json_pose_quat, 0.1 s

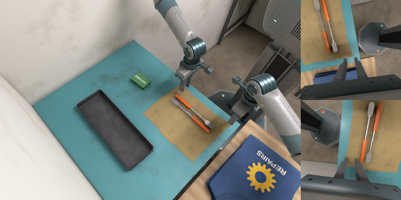R 467 -131 44, 0 1 -100, 98 21 1, 29. L 390 130 69, 0 1 -100, -98 -18 0, 29. Base. Camera 908 284 899, -26 -44 -86, -87 50 1
{"right": {"position": [0.467, -0.131, 0.044], "rotation": [0.000, -0.627, -0.779, -0.004], "gripper": 0.029}, "left": {"position": [0.390, 0.130, 0.069], "rotation": [0.001, -0.769, 0.640, 0.004], "gripper": 0.029}, "base": [0.000, 0.000, 0.000]}

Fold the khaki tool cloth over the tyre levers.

{"right": {"position": [0.458, -0.156, 0.025], "rotation": [0.000, -0.627, -0.779, -0.001]}, "left": {"position": [0.395, 0.114, 0.046], "rotation": [0.000, -0.780, 0.626, 0.000]}}
